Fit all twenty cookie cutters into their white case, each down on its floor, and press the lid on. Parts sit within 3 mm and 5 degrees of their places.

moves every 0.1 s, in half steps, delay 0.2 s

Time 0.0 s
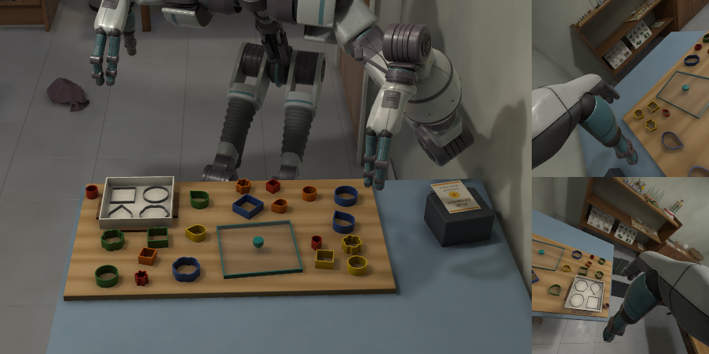C535 R421739693500600501473501404119t521486652i530630654m506630655e339724780 L565762635500600499526501597119t521513652i530370654m506370654e616798713

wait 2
B501500500
B503500500
B504500500
B506500500
B507500500
B508500500
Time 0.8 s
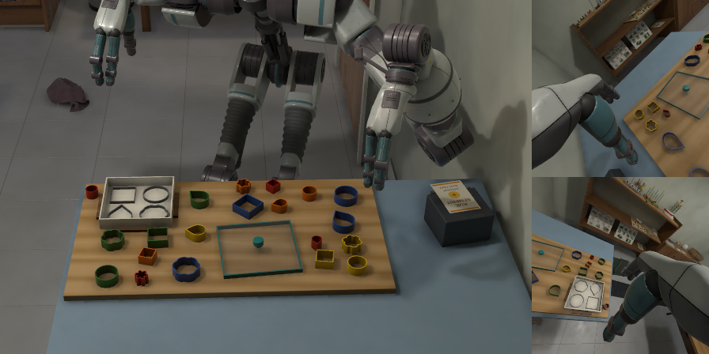C535 R421739692500600501473501404119t521486652i530630654m506630655e338724779 L564762634500600499526501597119t521513652i530370654m506370654e615798712

B508500500
B509500500
B510500500
B511500500
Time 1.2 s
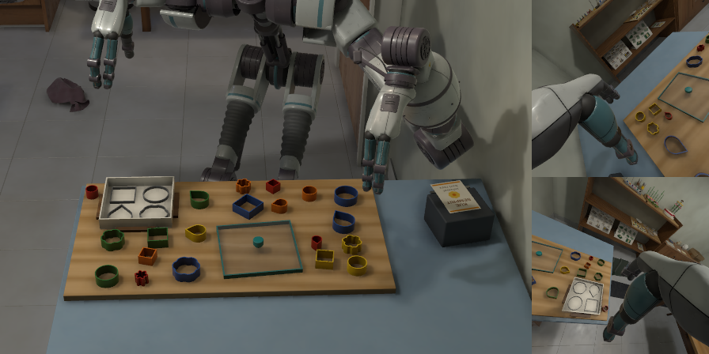C535 R420739689500600501473501404119t521486652i530630654m506630655e338724776 L564762631500600499526501597119t521513652i530370654m506370654e615798709

B511500500
B511500500
B511500500
B511500500
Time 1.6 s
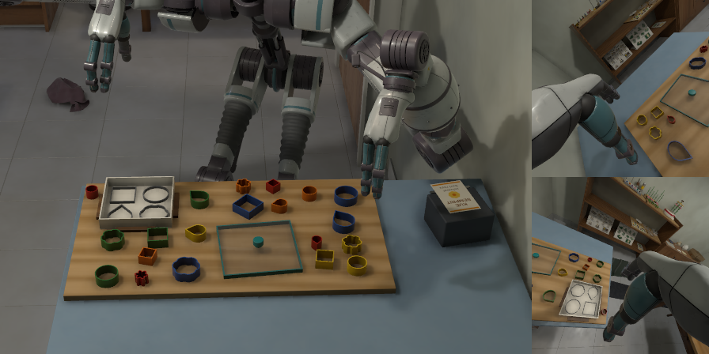C535 R419739685500600501473501404119t521486652i530630654m506630655e336724772 L562762627500600499526501597119t521513652i530370654m506370654e613798705

B510500500
B510500500
B509500500
B508500500
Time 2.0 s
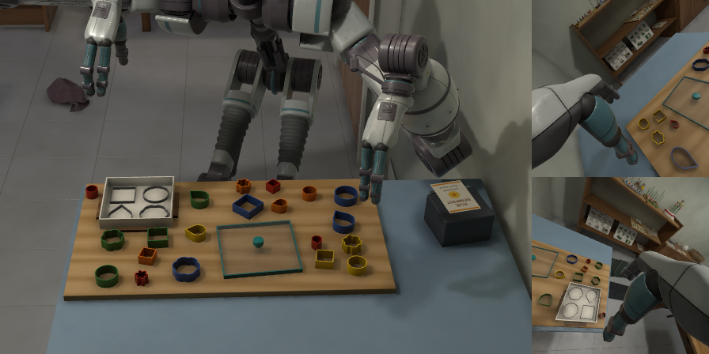C535 R418739681500600501473501404119t521486652i530630654m506630655e335724767 L561762622500600499526501597119t521513652i530370654m506370654e612798700

B507500500
B506500500
B505500500
B504500500
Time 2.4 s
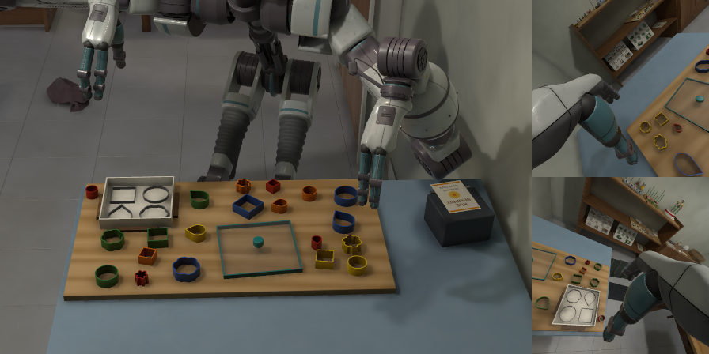C535 R417739677500600501473501404119t521486652i530630654m506630655e334724764 L560762619500600499526501597119t521513652i530370654m506370654e611798697

hold
hold
B501500500
hold
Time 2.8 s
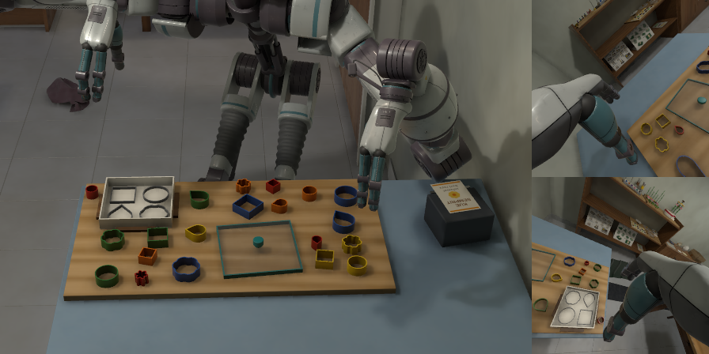C535 R417739676500600501473501404119t521486652i530630654m506630655e334724762 L560762617500600499526501597119t521513652i530370654m506370654e611798695

B502500499
B503500499
B504500500
B504500501
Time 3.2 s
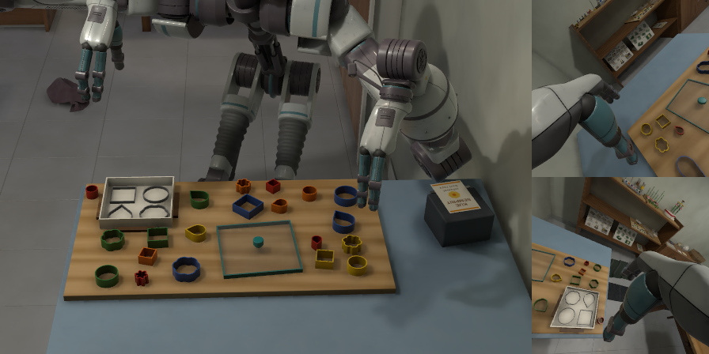C535 R417739676500600501473501404119t521486652i530630654m506630655e334724762 L560762617500600499526501597119t521513652i530370654m506370654e611798695

B504500500
B505500500
B505500500
B506500500
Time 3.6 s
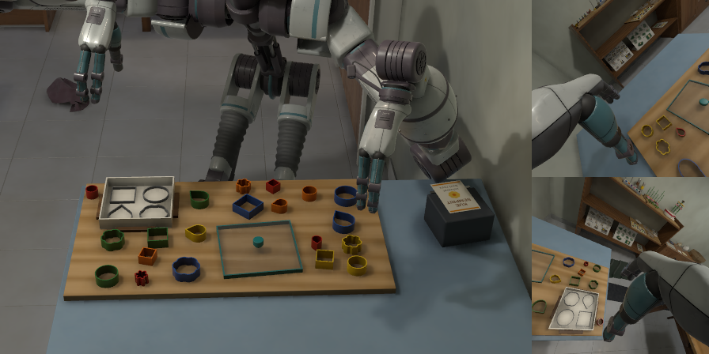C535 R416739674500600501473501404119t521486652i530630654m506630655e333724760 L559762615500600499526501597119t521513652i530370654m506370654e610798693

B506500500
B505500500
B504500500
B504500500
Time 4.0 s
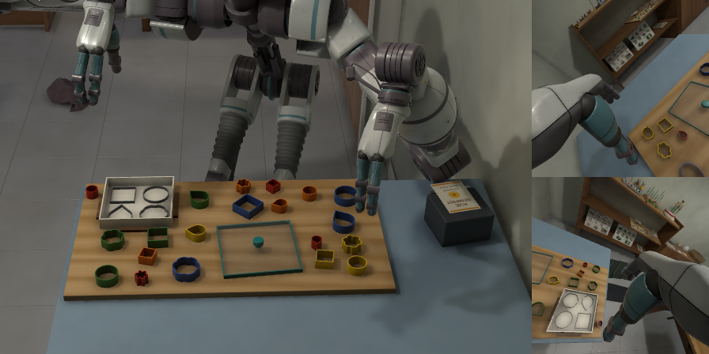C535 R415739672500600501473501404119t521486652i530630654m506630655e333724758 L559762613500600499526501597119t521513652i530370654m506370654e610798691

B504500500
B504500500
hold
B502500500
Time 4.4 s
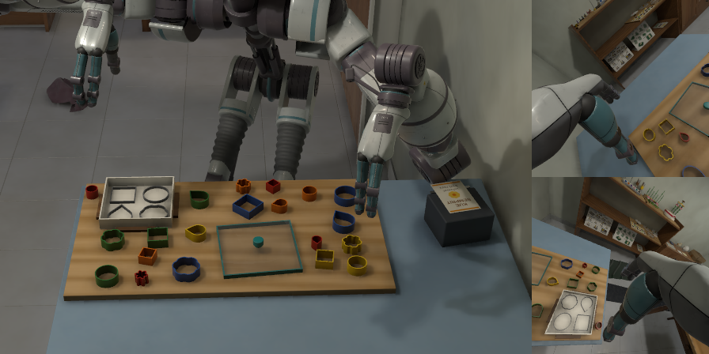C535 R415739670500600501473501404119t521486652i530630654m506630655e332724757 L558762612500600499526501597119t521513652i530370654m506370654e609798690

hold
hold
hold
hold
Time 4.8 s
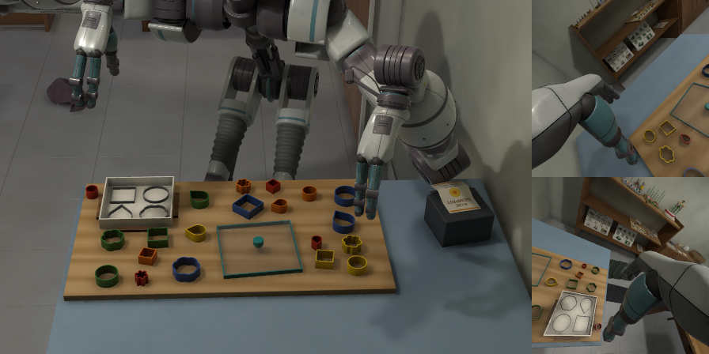C535 R415739669500600501473501404119t521486652i530630654m506630655e332724756 L558762610500600499526501597119t521513652i530370654m506370654e609798689

L500498500
R500502500 L500494500e505492503
L500490500e508484504
Re499492504 L500486500e506482504
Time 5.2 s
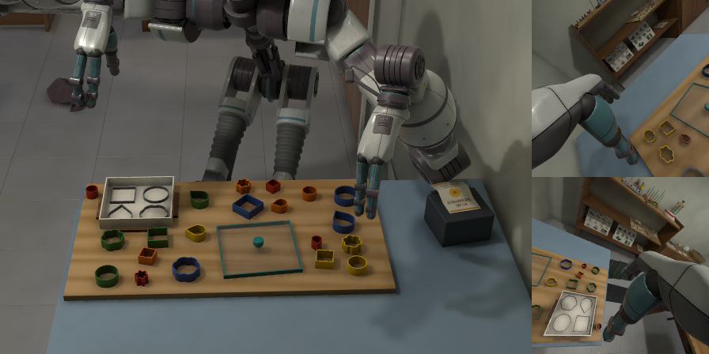C535 R415739669500600501473501404119t521486652i530630654m506630655e332724756 L558762611500600499526501597119t521513652i530370654m506370654e609798689

Re499490504 L500484500e504480505
Re498488507 L500480500e506476504
Re498488507 L500476500e506472504
Re498486507 L501474502e504470505
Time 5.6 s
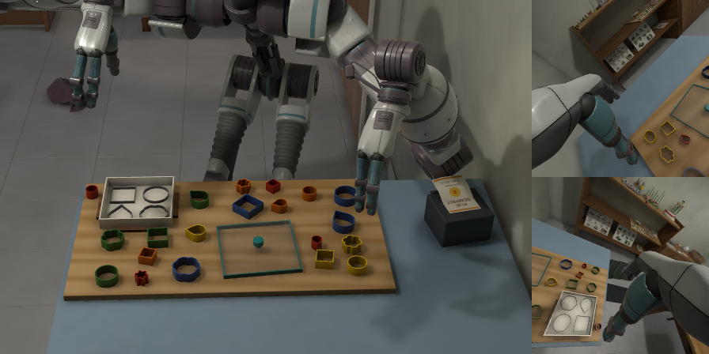C535 R415739669500600501473501404119t521486652i530630654m506630655e332722756 L558759611500600499526501597119t521513652i530370654m506370654e610794689

R499502498e499482509 L501468502e504466505
Re497482509 L500468500e504464505
Re497480509 L500464500e503462503
Re497478509 L500462500e504460505
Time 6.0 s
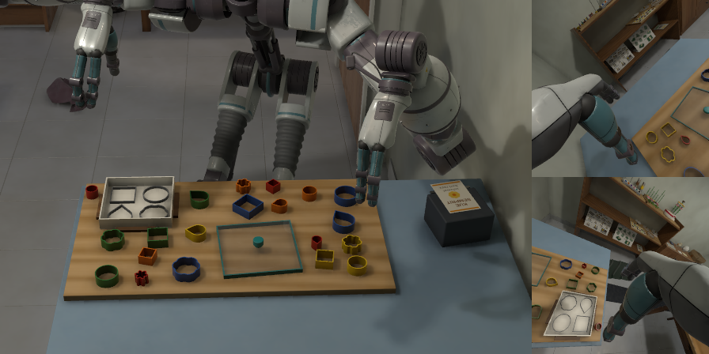C535 R415739669500600501473501404119t521486652i530630654m506630655e331719758 L558754611500600499526501597119t521513652i530370654m506370654e611788690

Re497478509 L500460500e504458505
Re497476509 L500458500e504454505
Re498474511 L500456500e504454505
Re498472511 L500454500e504452505
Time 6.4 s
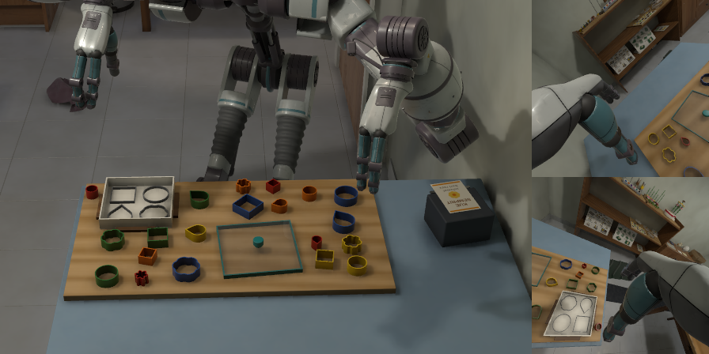C535 R415739669500600501473501404119t521486652i530630654m506630655e331714760 L558746611500600499526501597119t521513652i530370654m506370654e612779691

Re498472511 L500454500e504452505
Re499472511 L500452500498500501500e503450503
Re499474509 L500450500e503452501
Re499476509 L500450500e500450500
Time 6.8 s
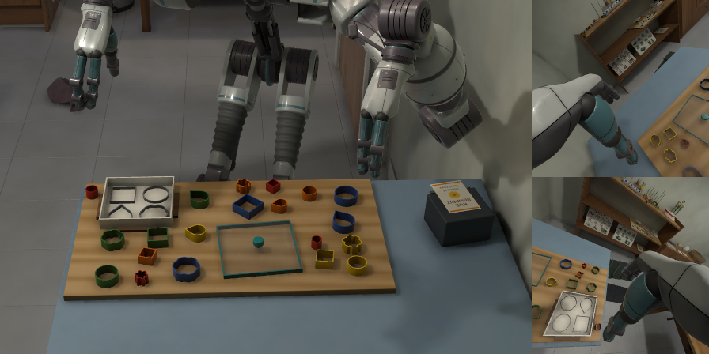C535 R415739669500600501473501404119t521486652i530630654m506630655e331709762 L558736611500600499526501597119t521513652i530370654m506370654e612769692

Re501474508 L500450500e501448502
R499500498e501472508 L500452500e501450504
Re501472508 L500458500e502454506
Re501472510 L500458500e500454506
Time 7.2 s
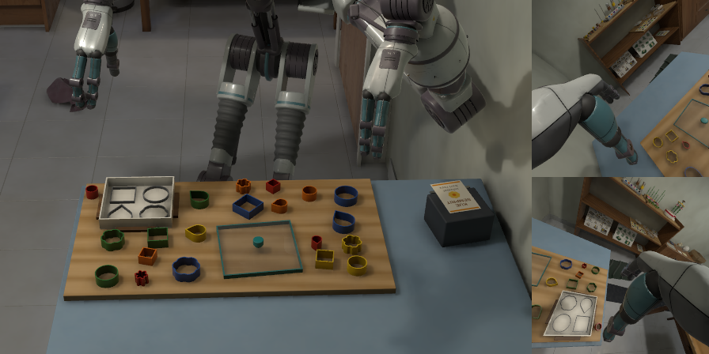C535 R415739669500600501473501404119t521486652i530630654m506630655e331703764 L558726611499600498526502597119t521513652i530370654m506370654e613758692

Re501468510 L500456500e501450508
Re504464511 L498454501e501448510
Re504464511 L498456501e502448512
Re504462511 L500458500e503448514
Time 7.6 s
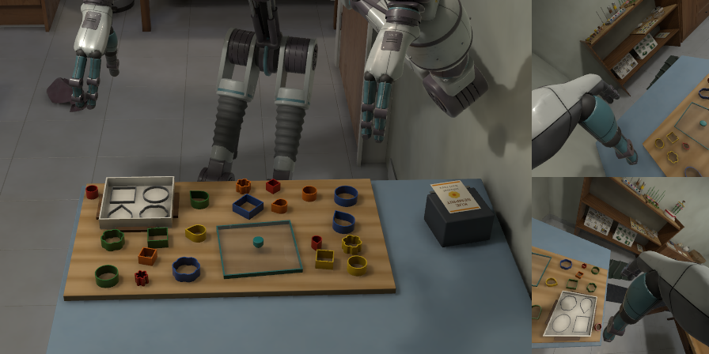C535 R415739669500600501473501404119t521486652i530630654m506630655e331697766 L558716611499600499526502597119t521513652i530370654m506370654e613748693

Re506462511 L502460499e503450516
R502500499e506460513 L501464502e504452518
Re508462512 L500466500e501456516
Re506468511 L500470500e501460515
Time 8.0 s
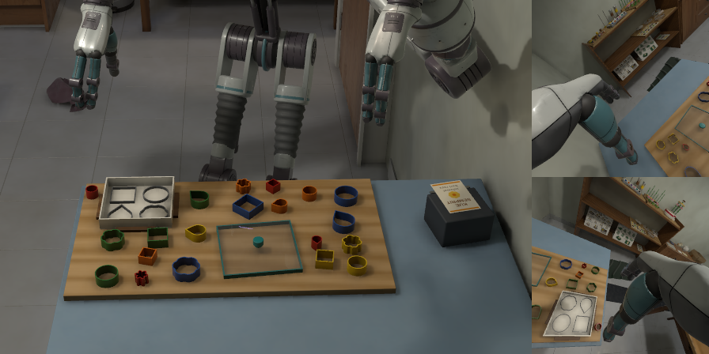C535 R415739669500600501473501404119t521486652i530630654m506630655e332689768 L558707611499600499526502597119t521513652i530370654m506370654e613737696

R498498501e506474511 L500474500e500466513
Re505478509 L500478500e499470511
Re505478509 L500478500e499474509
R500498500e504482507 L500484500e500478506
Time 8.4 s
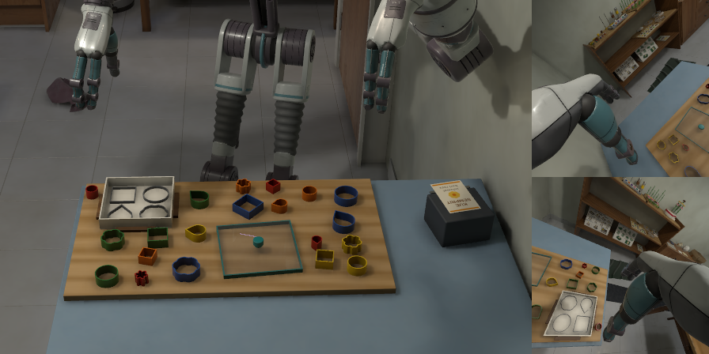C535 R415740669500600501473501404119t521486652i530630654m506630655e333682770 L558701611499600499526501597119t521513652i530370654m506370654e613729699

Re504486505 L500488500e500482506
L499492498e499486504
R500494500 L499494498500500500500e499488503
R500498500 L500498500
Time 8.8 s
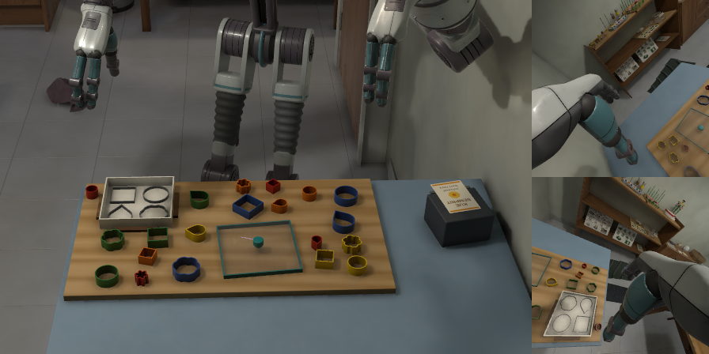C535 R415739669500600501473501404119t521486652i530630654m506630655e334679771 L558698611499600499526501597119t521513652i530370654m506370654e613724700

L500500500
L500498500500500500500
L500496500
hold
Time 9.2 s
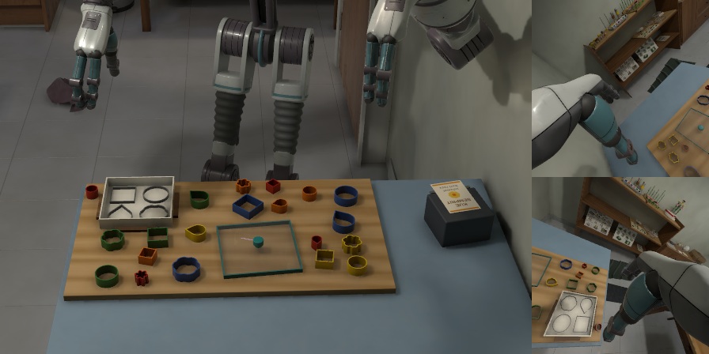C535 R415740669500600501473501404119t521486652i530630654m506630655e335678771 L558698611499600499526501597119t521513652i530370654m506370654e613723701

hold
Ri499500500m500495500
Ri496500500m500471496
Ri494500499m501438475
Ri493500499m502438452
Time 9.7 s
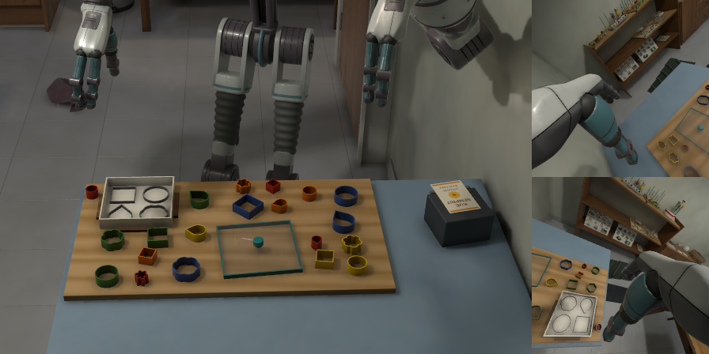C535 R415739669500600501473501404119t521486652i530630654m506629654e335678771 L558698610499600499526501597119t521513652i530370654m506370654e613723701

Rm502462449
Rm502486470
Rm501496490
Rm500498493
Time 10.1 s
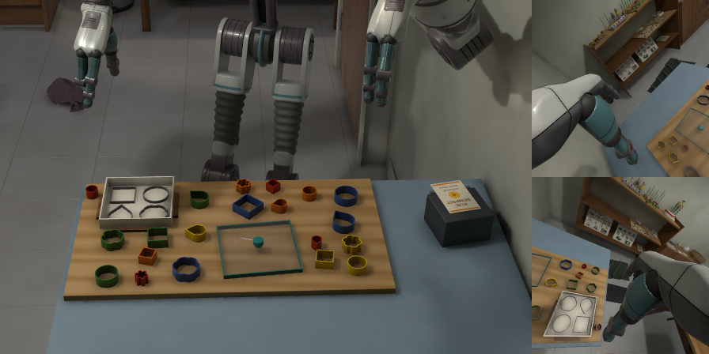C535 R415739669500600501473501404087t521486652i522629653m508559608e335678771 L558698610499600499526501597119t521513652i530370654m506370654e613723701

hold
hold
hold
hold
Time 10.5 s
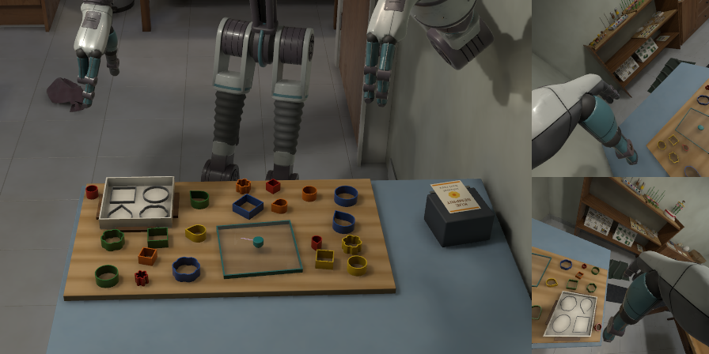C535 R415739669500600501473501404086t521486652i521629653m508555594e335678771 L558698610499600499526501597119t521513652i530370654m506370654e613723701

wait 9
R499512503t500502500i500491502
R495528504t500505501i500488502
R491550505t500508501i500487501
R487566506499502498500t500509501i500489500
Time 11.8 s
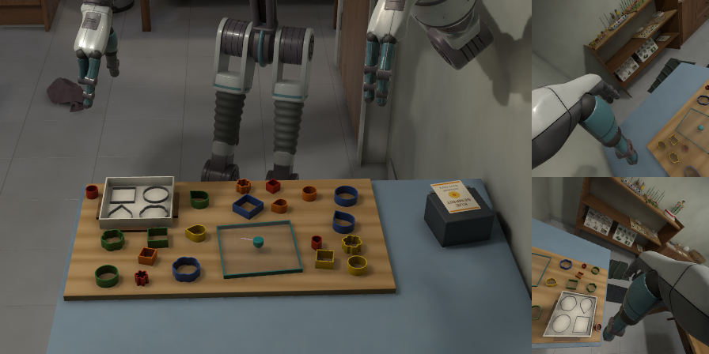C535 R415741669500600501473501404081t522488652i521624654m508555593e335678772 L558698610499600499526501597119t521513652i530370654m506370654e613723701

R484586510t500510500i500490500
R480596511500502500500t500510500i500490500
R479598511498502501500t500510500i500489500e496536514
R479594511t500511500i500489500
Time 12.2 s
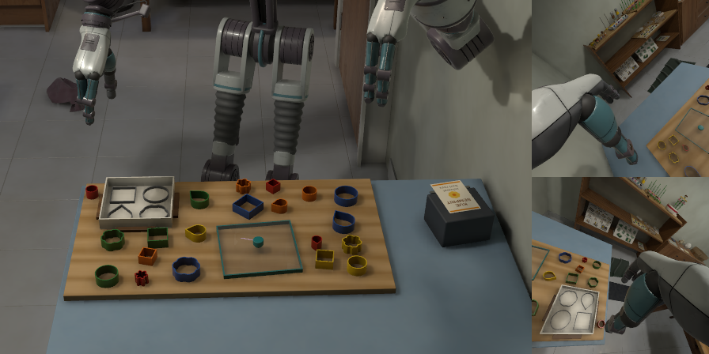C535 R412755671500600501473501404061t522500653i522609654m508555593e334684774 L558698610499600499526501597119t521513652i530370654m506370654e613723701

R479592511498502501500t500511500i500489500
R480588511500502500500t500511500i501490500
R480584511500504500500t500511500i500495500
R480578511t500510500i500496500
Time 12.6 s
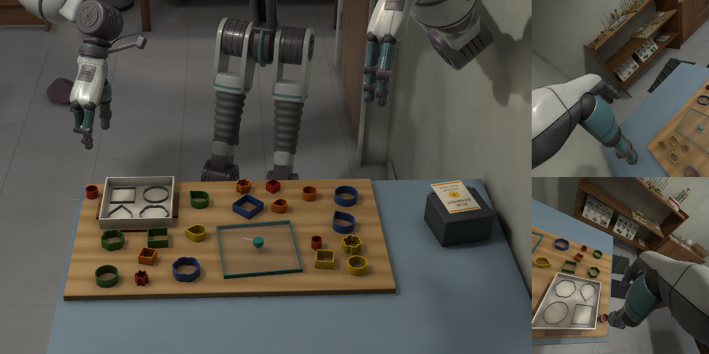C535 R408775674500600500471500404041t522513653i522595654m508554593e333692777 L558698611499600499526501597119t521513652i530370654m506370654e613723701

R481572513t500499500i499500500e500524513
R481564513497502499500t500501500i500495500m500500499e500520513
R482548510i500499500m501500500
R486534509t500505500i500498500m500500501
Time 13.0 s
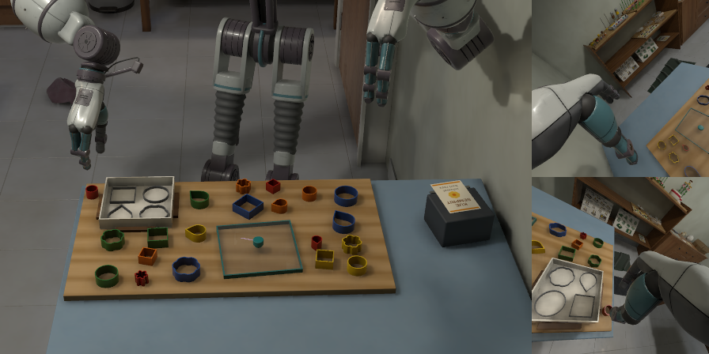C535 R404791676500600501470501405032t522520653i522591655m508554593e333699779 L558698610499600499526501597119t521513652i530370654m506370654e613723701

R491524505t500505500m500500501
R494524502t500501500i500500501
R496526501t500503500i501496500m500500499
R498524501t500501500i500499500m500501500
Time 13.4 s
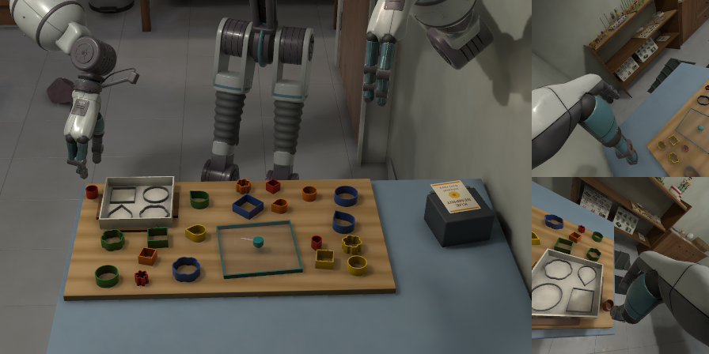C535 R401798678500600500469500405026t522525653i522589655m508554593e333702781 L558698611499600499526501597119t521513652i530370654m506370654e613723701

R500514500t500503500m500500501
Rm500500501
hold
hold
